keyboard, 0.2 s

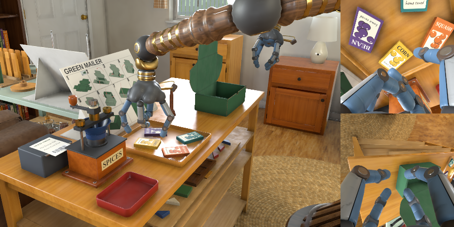R 459 369 1591, -32 87 -39, -86 -43 -27, 50, tips 0 -35 179, 35 0 179, 0 35 179, -34 0 178. L -84 472 1028, -3 99 -10, 97 1 -26, 104, tips 0 62 179, -25 0 113, 0 -62 179, 14 0 153. Base. Camera 537, 0 37 93, 100 0 0

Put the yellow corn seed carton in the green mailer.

R> x1 L> d5 f24 w3
